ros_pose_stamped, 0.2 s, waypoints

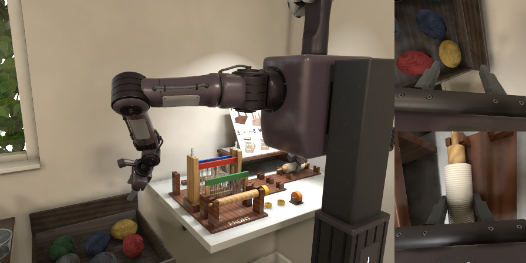R 485 -440 37, 40 -34 -85, -90 -1 -43, 45. L 529 425 74, 57 23 -79, 82 -28 50, 70. Base. Camera -530 713 537, 85 -48 -21, -49 -87 0
right_pose: {position: {x: 0.4846, y: -0.4404, z: 0.0369}, orientation: {x: -0.655, y: 0.704, z: -0.272, w: 0.034}}
right_gripper: {position: 0.0446}
left_pose: {position: {x: 0.5285, y: 0.4246, z: 0.0741}, orientation: {x: 0.738, y: 0.592, z: 0.310, w: 0.093}}
left_gripper: {position: 0.0697}
base: {forward: 0.0000, left: 0.0000, turn_left: 0.000}

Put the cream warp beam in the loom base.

right_pose: {position: {x: 0.4845, y: -0.4407, z: 0.0372}, orientation: {x: -0.656, y: 0.704, z: -0.272, w: 0.034}}
right_gripper: {position: 0.0346}
left_pose: {position: {x: 0.5284, y: 0.4247, z: 0.0742}, orientation: {x: 0.738, y: 0.592, z: 0.310, w: 0.093}}
base: {forward: 0.0001, left: -0.0001, turn_left: 0.000}
